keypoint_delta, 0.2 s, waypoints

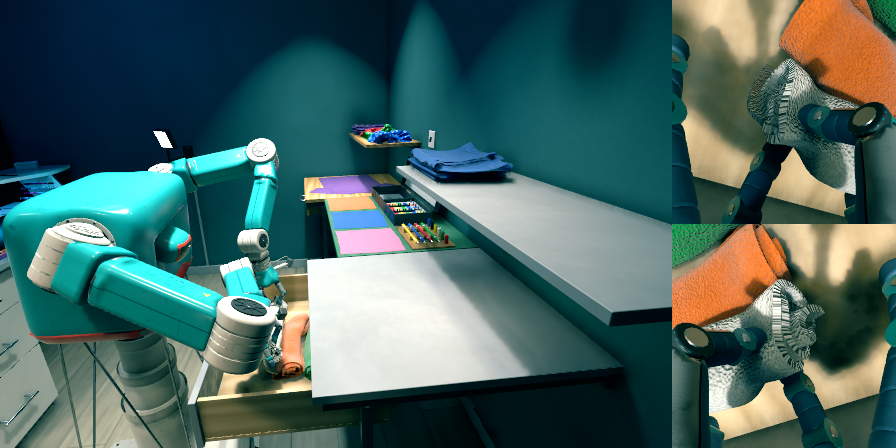R -204 586 742, 18 98 3, -89 17 -41, 9, tips 0 -23 121, 75 0 122, 0 -1 122, -81 0 120. L -217 588 949, 17 98 0, 95 -17 -27, 9, tips 0 21 122, 76 0 122, 0 -1 121, -75 0 122. Base. Camera 1298, -1 33 94, 100 3 0

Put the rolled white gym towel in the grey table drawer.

R480516499505497496521496504t500525486i500500500m500467464r497500498 L480517499505497502522496498t500472482i501500500m500533466r499500499 B499500500
